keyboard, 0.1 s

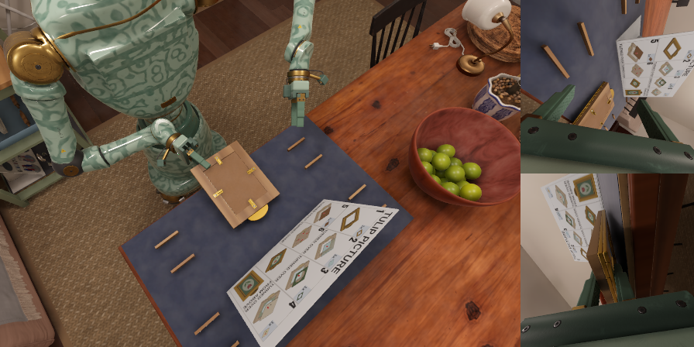R -159 836 392, 79 7 -61, -6 100 4, 22. L 134 731 501, 1 58 -81, 1 -81 -58, 100. Base. Camera 886, 2 91 41, 100 -2 0

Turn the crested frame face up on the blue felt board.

R> d8 r25 s7 i2 j3 x22
